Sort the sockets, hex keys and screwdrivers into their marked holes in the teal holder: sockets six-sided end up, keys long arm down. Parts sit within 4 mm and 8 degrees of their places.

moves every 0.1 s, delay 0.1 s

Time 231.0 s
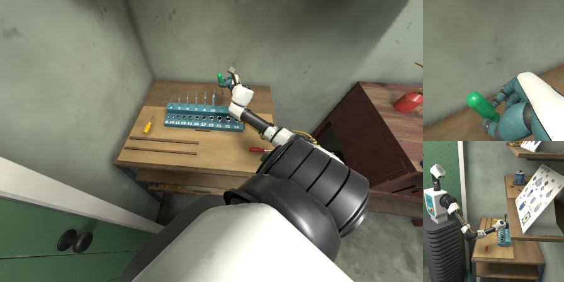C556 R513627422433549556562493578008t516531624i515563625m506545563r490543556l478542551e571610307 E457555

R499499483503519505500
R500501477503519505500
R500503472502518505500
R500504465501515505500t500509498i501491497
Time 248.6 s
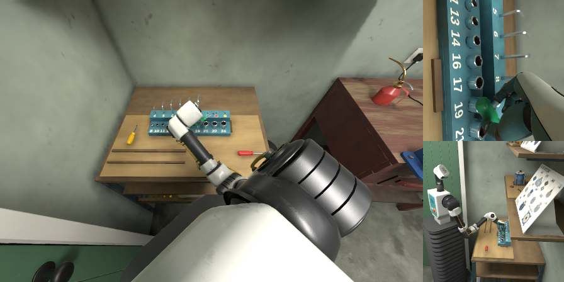C556 R485649376546584529436509577010t515530624i516565625m506544572r490540563l479539557e520633284 E457555

Rt500510498m500500497r500500497l500500498
Rm500500497r500500497l500500498
hold
Rm500500497r500501497l500501498
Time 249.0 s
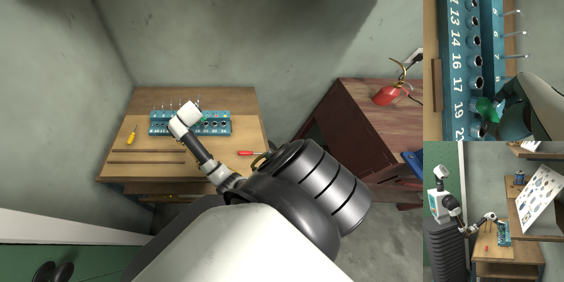C556 R485649376546584529436509577009t515530624i515565625m506544568r490540560l479540554e520633284 E457555

hold
Rm500500497l500501498
R499498499r499501499
R499492499
R500486499m500501499r499501499
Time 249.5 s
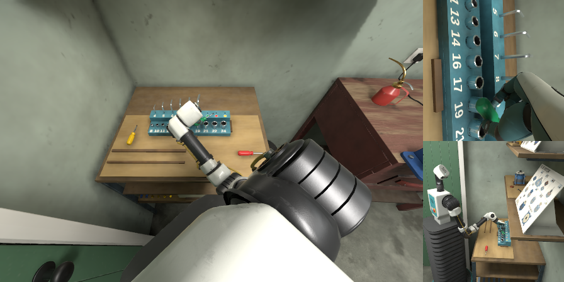C556 R485648376546584529436509577009t515530624i515565625m506544564r490542557l478542551e520633284 E457555

R500484499
R499485499
R499490499
hold
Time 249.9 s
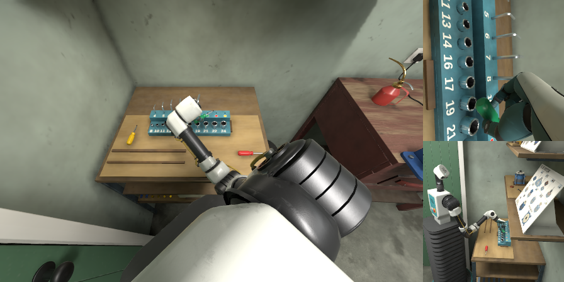C556 R485643376546584529436509577010t515530624i515565625m506545563r490542556l478542551e519632285 E457555

hold
R500488500499501501500
R501477501497501503500
R503472504494503507500
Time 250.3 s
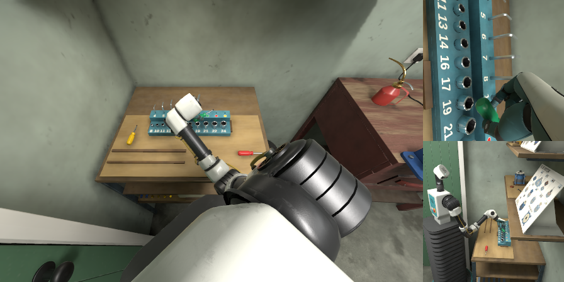C556 R485640376546585528437509577010t515530624i515565625m506545563r490542556l478542551e518632286 E457555

R504473506491504510500
R505475508489505512500
R506478508488505514500
R506482508488505514500
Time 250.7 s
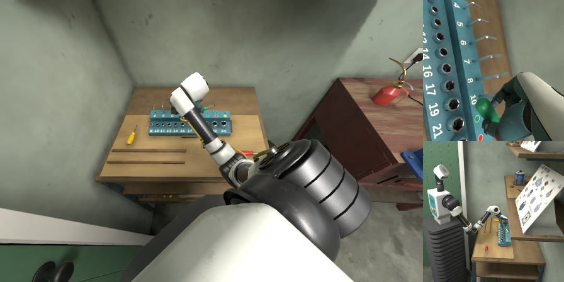C556 R487630378533593513440510579010t515530624i515565625m506545563r490542556l478542551e522627299 E457555

R506484508488505514500
R506485508488505514500
R505487507488505514500
R505488507488505514500
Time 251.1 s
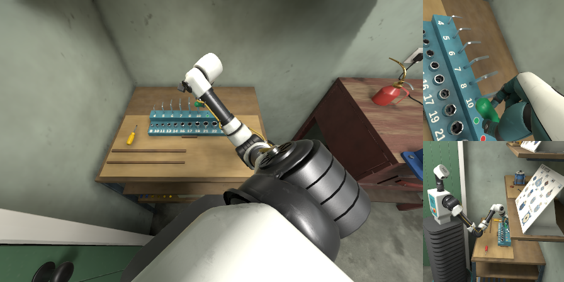C556 R488624382514599494444513582010t515530624i515565625m506545563r490542556l478542551e536618313 E457555

R505489508488505514500
R506491508488505514500
R506492508488505514500
R506492508488505514500
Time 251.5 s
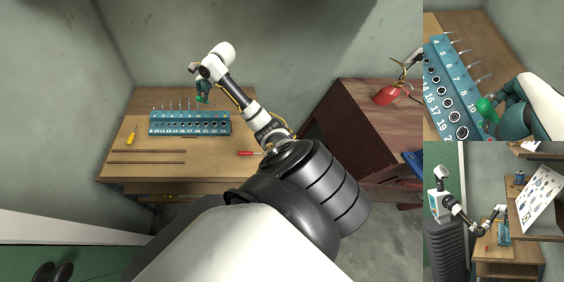C556 R490621385491596474447518583010t515530624i515565625m506545563r490542556l478542551e555605322 E457555

R505493508488505514500
R505494509488505514500
R505495509488505514500
R505496508488505514500
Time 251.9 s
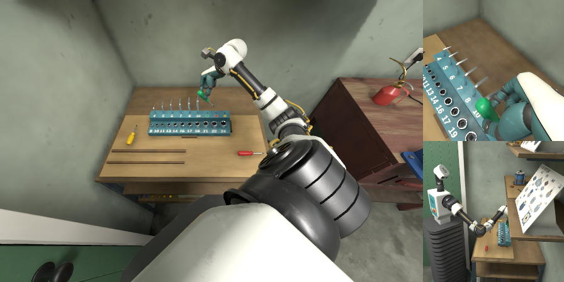C556 R492618388473587460449522583010t515530624i515565625m506545563r490542556l478542551e561598325 E457555

R505498508488505514500
R505498508488505514500
R505499508488505514500
R505500508488505514500
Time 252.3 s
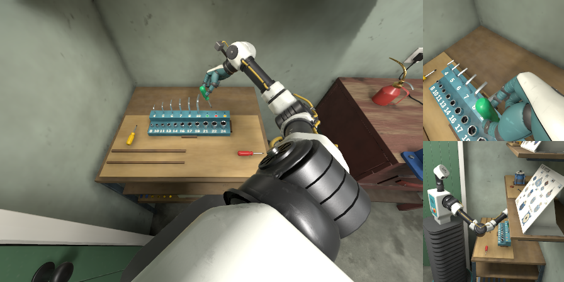C556 R493617392453571448450527582010t515530624i515565625m506545563r490542556l478542551e565592326 E457555

R505502508488505513500
R505504509488505513500
R504507508488505513500
R503511508489504512500
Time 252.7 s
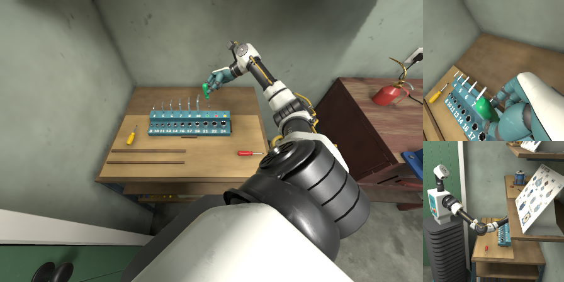C556 R495619396437550441450533580010t515531624i515565625m506545563r490542556l478542551e564592327 E457555

R503513507491504510500
R501515504495503506500
R500514501498501502500
R499507499
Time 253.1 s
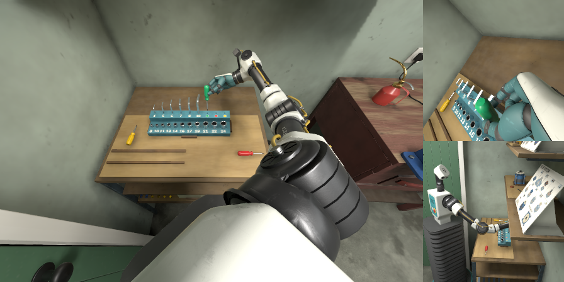C556 R495624399429535439450536579010t515531624i515565625m506545563r490542556l478542551e558593329 E457555

R500501498500500500500
R500498498
hold
hold
R500502498500501499500t502510497r500501500
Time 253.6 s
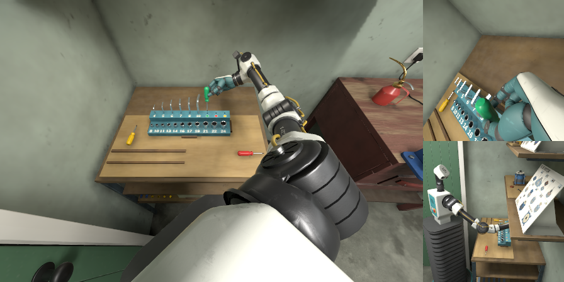C556 R495626399429534439450536579010t515531624i515565625m506545563r490542556l478542551e556594329 E457555

R500505497
R500505498
R500503500
R499501501
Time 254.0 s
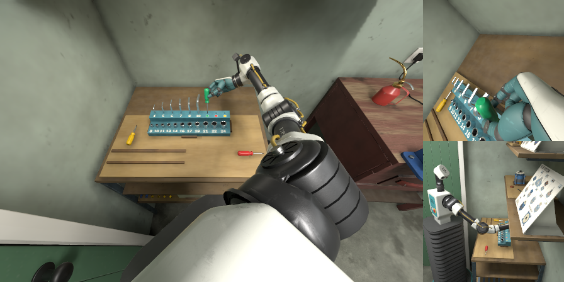C556 R495628399429535439451536579010t516531624i515565625m506545563r490543556l478542551e556595329 E457555

R499501501
R500501501
R500501501
R499500501501501500500
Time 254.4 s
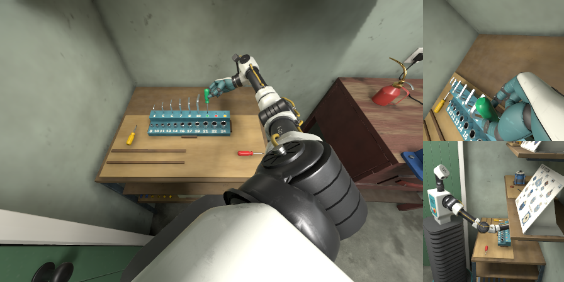C556 R495630401429535439451536579010t516531624i515565625m506545563r490543556l478542551e553594330 E457555

R500500499502501500500
R501497494508501500500
R501494488514500500500
R501494483518500500500t499510497
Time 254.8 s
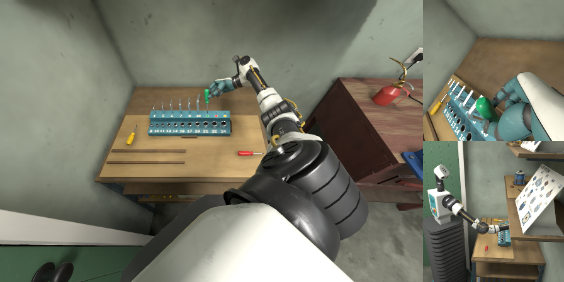C556 R496630400428540443451530582010t516531624i515565625m506545563r490543556l478542551e555595329 E457555

R501494482518500501500
R500496487511500501500
R499497495504500501500
hold
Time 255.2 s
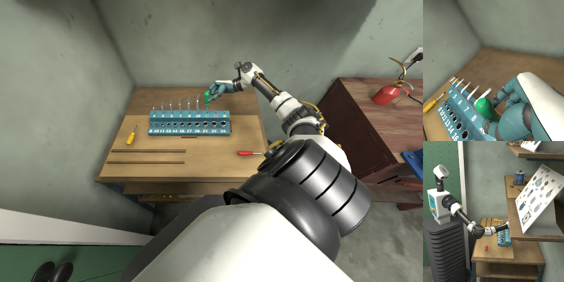C556 R495629395428549452451512586010t515531624i515565625m506545563r490543556l478542551e570594322 E457555

hold
R499499499
hold
R500499498
hold
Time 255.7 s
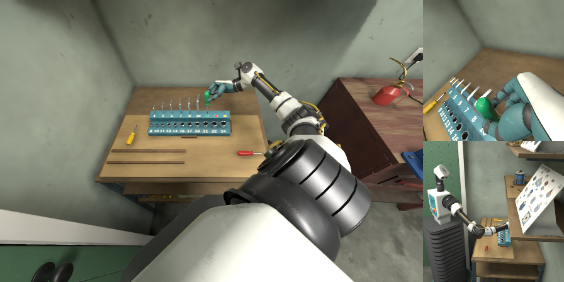C556 R495630395427549452451512586010t515531624i515565625m506545563r490543556l478542551e570594322 E457555

hold
hold
R500499491508500500500
R500499484515500500500
R500501486512500500500
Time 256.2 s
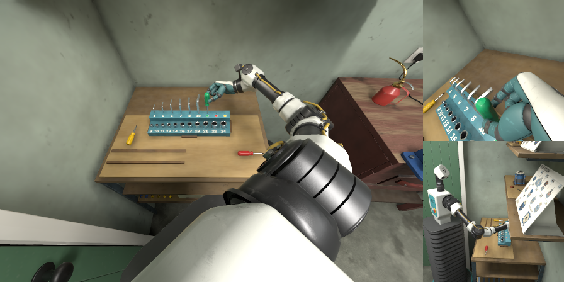C556 R496630393427552455451506587010t515531624i515565625m506545563r490543556l478542551e573593321 E457555

R500503493
R499508498
R499513500
R499515500
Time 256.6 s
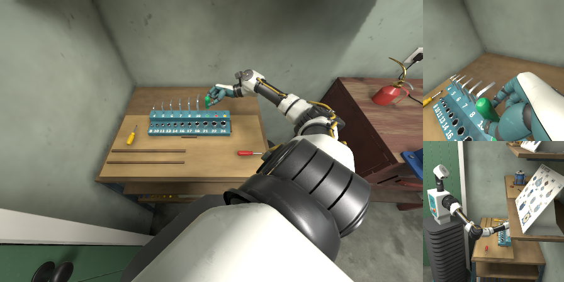C556 R496633392427555460451499587010t515531624i515565625m506545563r490543556l478542551e577591319 E457555

R499512499
R499506498
hold
hold
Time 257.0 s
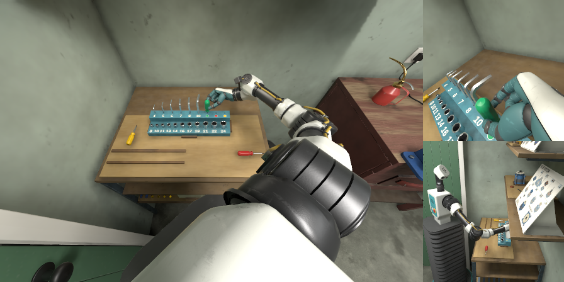C556 R496638391427555459451499587010t515531624i515565625m506545563r490543556l478542551e575595318 E457555

hold
R499499499t501505499i501496499
Rt500501500i500499500
Rt500498500i500502500
Rt500496500i500504500
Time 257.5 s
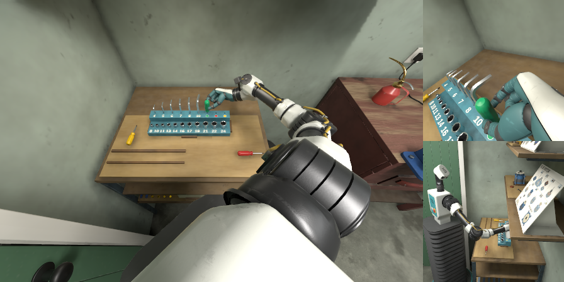C556 R496638392427555459451499587011t515530624i515566625m506545563r490543556l478542551e575595318 E457555

hold
Rt500496500i500502500m500499502r500499501l500499501
Rt500496500m500499505r500499504l501498503
Rm500498507l501498505
